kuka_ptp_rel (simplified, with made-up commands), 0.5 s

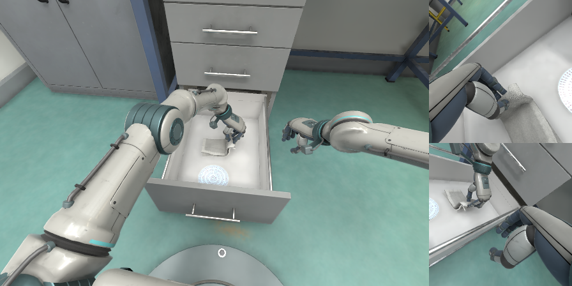R joints 132 51 35 114 -92 -28 44, 561 -151 276, 8 5 -100, 87 49 9, 33, tips 15 24 121, 21 71 123, 4 72 123, -12 72 120, -28 73 108. L joints 98 -6 8 40 43 -63 -74, 649 40 143, -2 14 -99, -13 98 14, 6, tips 14 -36 122, 21 -58 122, 4 -56 122, -13 -52 119, -28 -54 107. Torso joints 136. Camera 124 14 785, 61 12 -79, 19 -98 0

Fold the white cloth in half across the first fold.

R: PTP_REL {A1 -0.58, A2 -0.13, A3 -0.06, A4 -0.10, A5 -1.15, A6 0.44, A7 0.70}
R: GRIP(32.9)
L: PTP_REL {A1 1.95, A2 3.72, A3 -3.54, A4 5.46, A5 1.14, A6 0.35, A7 -5.13}
L: GRIP(3.8)
SET_torso({t1 4.0})
